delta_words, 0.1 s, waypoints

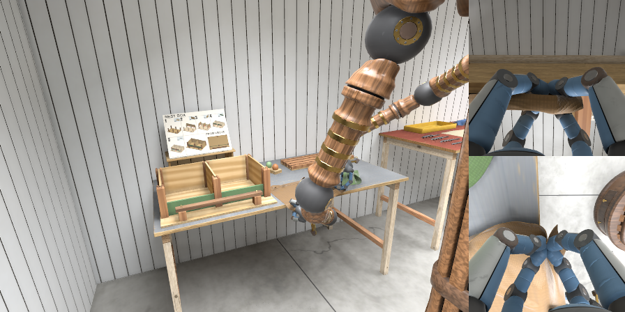R 551 644 1345, 0 100 0, -47 0 -88, 2, tips 0 -12 173, 11 0 172, 1 9 172, -9 -2 171. L 286 694 1251, -27 31 91, -61 68 -41, 7, tips 0 15 169, 10 3 166, -1 -12 167, -9 0 166. Base. Camera 683, -2 30 96, 100 7 0

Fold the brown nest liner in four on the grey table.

R right 0 ccw 1 close 2t500518487i473500479m499473478r526502480 L left 1 near 4 tipnear 1 close 7t500498501i496497500m501506499r503500500 B500500500
